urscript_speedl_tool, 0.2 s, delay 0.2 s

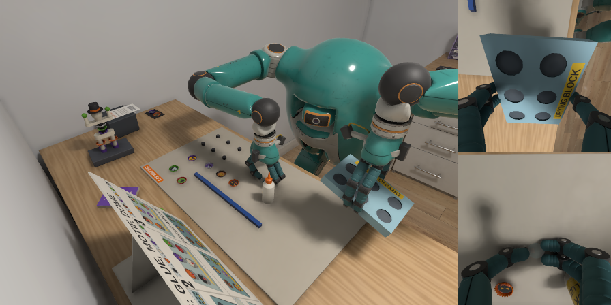R 75 553 603, 0 100 1, 70 0 -72, 15, tips 0 -16 128, 12 16 129, -12 16 129. L 277 418 419, 0 100 0, 75 -1 66, 106, tips 0 62 146, 12 -60 147, -12 -60 147. Base. Camera 557, -3 59 81, 100 5 0

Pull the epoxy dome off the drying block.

speedl(in_tool([0.001, -0.001, -0.045, 0.00, 0.00, 0.00]), a=5) # right
rq_move(229) # right
set_thumb([0.000, 0.000, 0.000]) # right
set_index([0.000, 0.000, 0.000]) # right
set_middle([0.000, 0.000, 0.000]) # right
speedl(in_tool([0.000, 0.000, 0.000, 0.00, 0.00, 0.00]), a=5) # left
rq_move(71) # left
set_thumb([0.000, 0.000, 0.000]) # left
set_index([0.000, 0.000, 0.000]) # left
set_middle([0.000, 0.000, 0.000]) # left
set_base([0.000, 0.000, 0.00])
